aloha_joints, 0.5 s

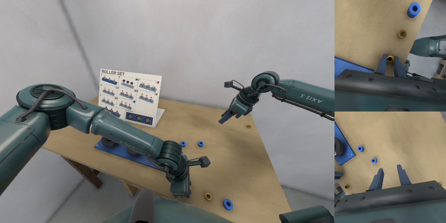R joints 90 76 -86 108 -84 73 -13, 457 -331 146, 24 25 -94, 71 -71 -1, 38. L joints 95 0 -115 113 -97 45 6, 254 -113 16, -11 -33 -94, -96 29 0, 20. Torso joints 327. Base. Camera 115 -14 488, 78 -12 -61, -16 -99 0
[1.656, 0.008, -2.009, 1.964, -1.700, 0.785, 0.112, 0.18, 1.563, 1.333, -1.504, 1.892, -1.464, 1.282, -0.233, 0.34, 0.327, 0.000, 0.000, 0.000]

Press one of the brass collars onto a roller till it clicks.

[1.724, 0.058, -1.938, 2.013, -1.613, 0.834, 0.095, 0.00, 1.564, 1.333, -1.504, 1.893, -1.464, 1.282, -0.233, 0.34, 0.327, 0.000, 0.000, 0.000]
